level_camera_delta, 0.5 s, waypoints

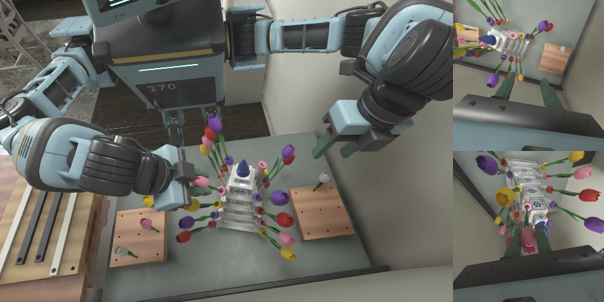R -65 445 193, 52 82 23, -19 -14 97, 27. L 195 370 225, -16 99 4, 98 16 10, 52. Base. Camera 853, -3 85 53, 100 3 0

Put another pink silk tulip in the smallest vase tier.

R502503500499500501526 L500500500500500500500 B500500500
